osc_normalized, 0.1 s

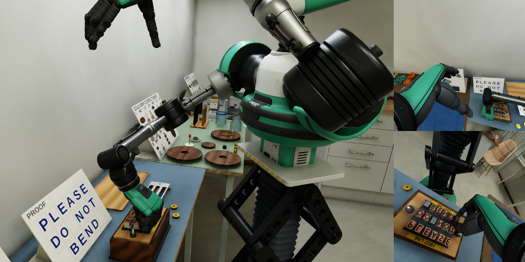R 390 -23 101, 7 -15 -99, -85 50 -14, 3, tips 15 34 124, 16 59 125, 7 45 63, -10 43 56, -22 42 51. L 453 83 596, 0 -35 -94, -100 0 0, 96, tips 15 12 123, 21 -106 124, 4 -106 125, -13 -107 122, -28 -104 102. Base. Camera 524 677 611, -34 -89 -31, -94 34 6

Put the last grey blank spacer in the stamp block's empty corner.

[0.001, -0.002, -0.003, 0.013, -0.007, 0.007, 0.99, 0.000, 0.000, 0.000, 0.000, 0.000, 0.000, 0.000, 0.000, 0.000, 0.000, 0.000, 0.000, 0.000, 0.000, 0.000, 0.000, 0.000, 0.000, 0.000, 0.000, 0.000, -1.00, 0.000, 0.000, 0.000, 0.000, 0.000, 0.000, 0.000, 0.000, 0.000, 0.000, 0.000, 0.000, 0.000, 0.000, 0.000, 0.000, 0.000, 0.000]
